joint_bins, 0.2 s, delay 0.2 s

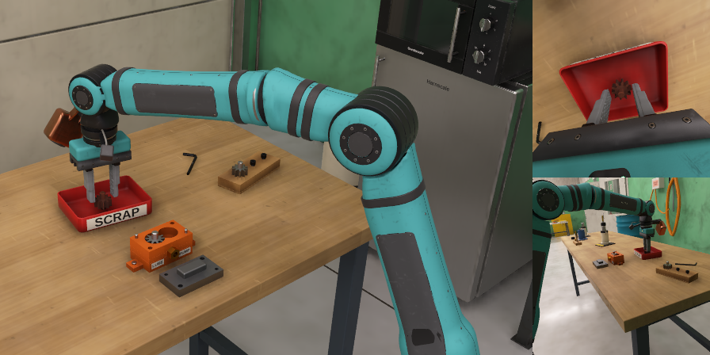R joints 2 18 83 0 79 30, 836 -26 42, -1 0 -100, 53 85 0, 39. Camera 3 1091 850, 34 -81 -48, -90 -42 6

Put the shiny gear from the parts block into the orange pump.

128 128 124 128 133 128 104
